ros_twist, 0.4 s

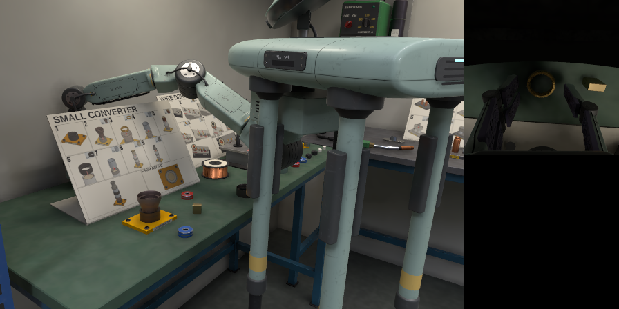R 673 447 40, 0 0 -100, 42 -91 0, 65. Base. Camera -555 638 449, 81 -51 -28, -52 -85 3

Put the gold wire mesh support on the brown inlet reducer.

twist: {linear: {x: -0.003, y: 0.000, z: -0.023}, angular: {x: 0.00, y: 0.00, z: 0.00}}
gripper: {position: 0.065}
cmd_vel: {linear: {x: 0.000, y: 0.000}, angular: {z: 0.000}}
